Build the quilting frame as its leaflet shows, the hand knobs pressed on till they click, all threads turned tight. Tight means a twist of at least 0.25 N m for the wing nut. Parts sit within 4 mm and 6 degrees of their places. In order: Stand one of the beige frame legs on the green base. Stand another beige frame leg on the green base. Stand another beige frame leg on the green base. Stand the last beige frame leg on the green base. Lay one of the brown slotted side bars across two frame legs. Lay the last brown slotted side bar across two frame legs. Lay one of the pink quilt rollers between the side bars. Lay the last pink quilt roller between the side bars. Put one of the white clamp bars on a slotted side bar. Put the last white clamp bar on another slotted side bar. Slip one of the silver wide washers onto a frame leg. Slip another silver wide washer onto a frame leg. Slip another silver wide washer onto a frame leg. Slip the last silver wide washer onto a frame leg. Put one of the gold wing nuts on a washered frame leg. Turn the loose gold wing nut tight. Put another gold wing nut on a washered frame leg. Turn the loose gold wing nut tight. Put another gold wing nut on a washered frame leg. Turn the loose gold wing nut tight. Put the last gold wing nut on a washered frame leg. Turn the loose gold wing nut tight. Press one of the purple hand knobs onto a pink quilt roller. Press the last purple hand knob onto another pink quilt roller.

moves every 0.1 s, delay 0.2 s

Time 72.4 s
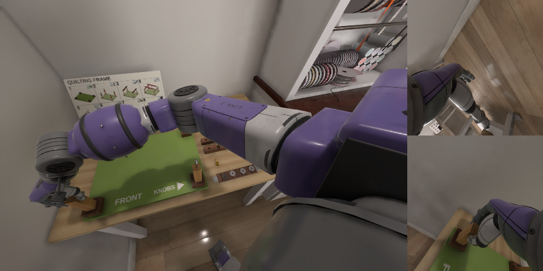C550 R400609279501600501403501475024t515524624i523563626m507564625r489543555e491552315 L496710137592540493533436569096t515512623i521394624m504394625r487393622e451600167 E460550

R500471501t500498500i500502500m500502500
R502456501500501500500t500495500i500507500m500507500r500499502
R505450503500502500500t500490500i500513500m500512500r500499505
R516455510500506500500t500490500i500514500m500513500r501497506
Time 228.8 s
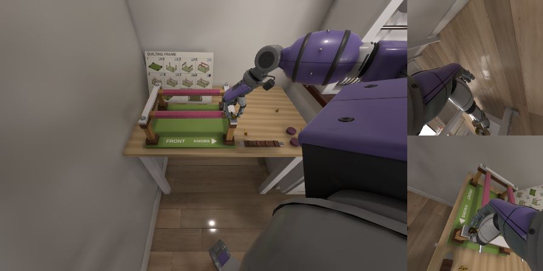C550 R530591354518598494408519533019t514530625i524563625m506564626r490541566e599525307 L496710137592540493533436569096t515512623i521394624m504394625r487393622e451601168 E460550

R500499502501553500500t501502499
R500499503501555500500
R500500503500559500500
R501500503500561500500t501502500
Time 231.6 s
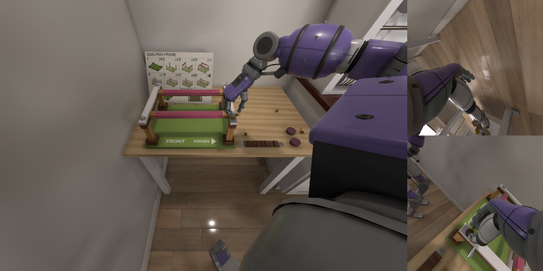C550 R530587354516598509412518456018t515531624i524563625m506563626r490541566e594529313 L496710137592540493533436569096t515512623i521394624m504394625r487393622e452601168 E460550

R503502501500437499500
R503505501500443499500e475510518
R502511501500464498500e484505511
R501515501500493498500
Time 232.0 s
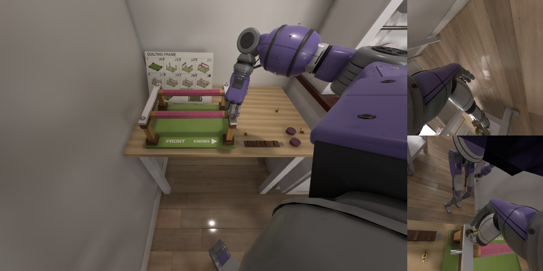C550 R531587355503598518476518404018t515531624i524563625m506563626r490541566e583535321 L496710137592540493533436569096t515512623i521394624m504394625r487393622e452601168 E460550

R500512500500525499500
R499504499501548499500
R497500499501561500500
R497499499500562501500
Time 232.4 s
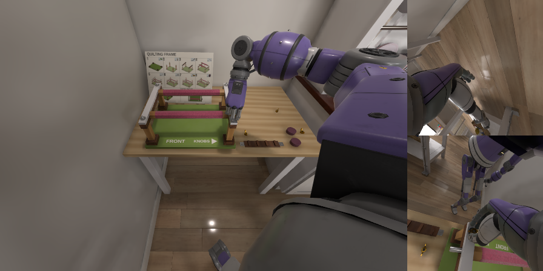C550 R531592355509598516455519413018t515531624i524563625m506564626r490541566e585534320 L496710137592540493533436569096t515512623i521394624m504394625r487393622e452601168 E460550

R497499500500563501500m500499499
R497500501500562501500
R497500502501562501500t501501501
R498499502501559501500e517488481
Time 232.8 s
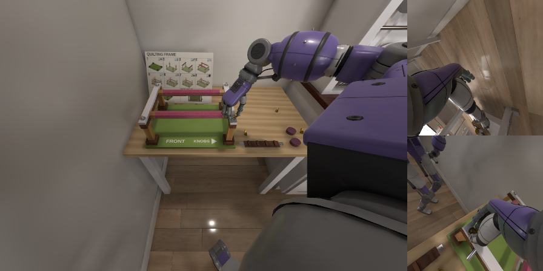C550 R530592354518598506407519468019t514530624i524563625m507564626r490541566e593530313 L496710137592540493533436569096t515512623i521394624m504394625r487393622e452601168 E460550

R498499502500555501500m499498500
R499499503500552501500t502502500
R499500503501552501500
R500500503501552500500m500497499
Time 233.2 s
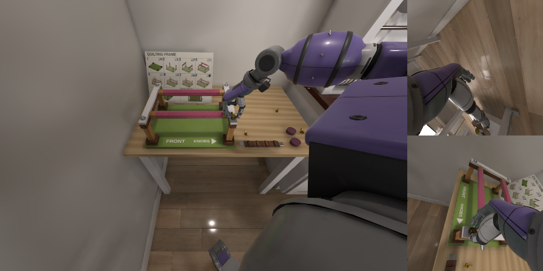C550 R529592355517598491413519546019t514530625i524563625m506564626r490541566e600525306 L496710137592540493533436569096t515512623i521394624m504394625r487393622e452601168 E460550

R500500503500553500500t501502499
R501500503500557500500
R501500503501560500500
R502499503501561500500
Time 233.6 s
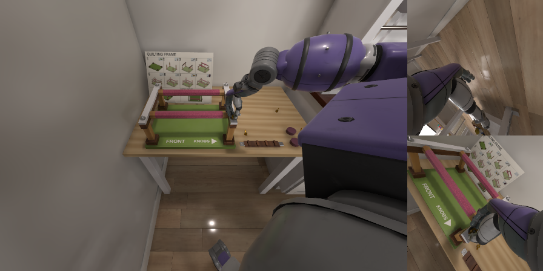C550 R529592355506598482469519593018t515530625i524563625m506563626r490541566e600524306 L496710137592540493533436569096t515512623i521394624m504394625r487393622e452601168 E460550

R502499502501558500500m500498499
R501500501500537500500
R500500500
hold
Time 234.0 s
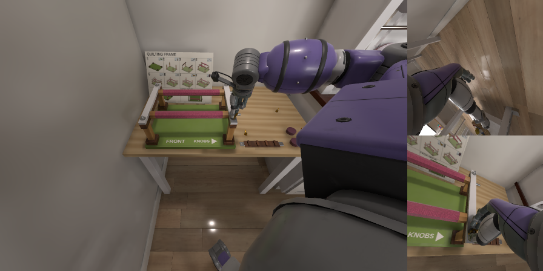C550 R529591356491598485545518587018t515530625i524563625m506563625r490541566e593530313 L496710137592540493533436569096t515512623i521394624m504394625r487393622e452601168 E460550

Rt501503499
R499499500500494500500
R499495499500473500500
R498491498500452500500
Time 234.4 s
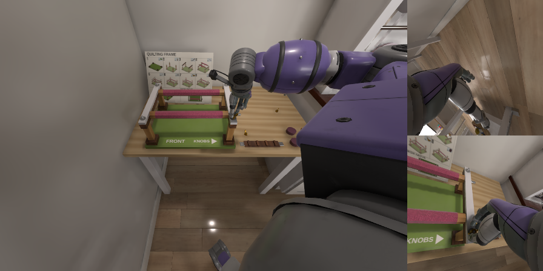C550 R529591356491598484549518585017t515530624i524563625m506563625r490541566e592532315 L496710137592540493533436569096t515512623i521394624m504394625r487393622e452601168 E460550

R499488497500441500500m500501500e522483477
R498489497500439500500t500499500
R499493498500441500500t499498501
R500497498500443500500
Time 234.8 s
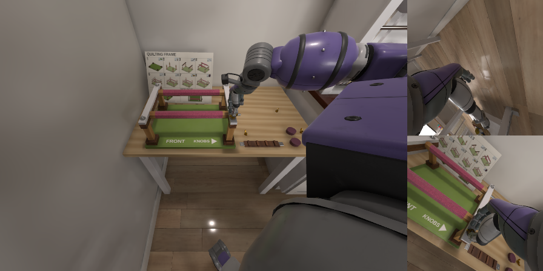C550 R529587355505598482476518595015t516532624i524563625m506562625r490541566e599525306 L496710137592540493533436569096t515512623i521394624m504394625r487393622e452601168 E460550

R500499498500446501500
R501500498499446501500
R501500498499444501500
R501500498500443500500
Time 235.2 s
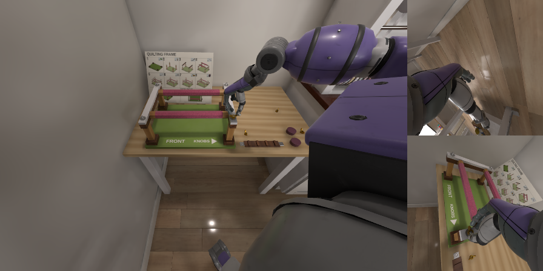C550 R529586355517598491415519549017t515530625i524563625m506563625r490541566e601523304 L496710137592540493533436569096t515512623i521394624m504394625r487393622e452601168 E460550

R501500498500440500500
R502500498500439500500
R503500499499438500500
R503500500500437500500
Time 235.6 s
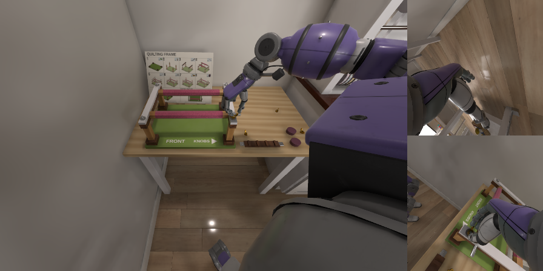C550 R530586354518598506406519470017t515530625i524563625m506563625r490541566e595528311 L496710137592540493533436569096t515512623i521394624m504394625r487393622e452601168 E460550

R503501501500437499500e472513524
R503503501500438499500
R502506501500448498500
R502514501500472498500
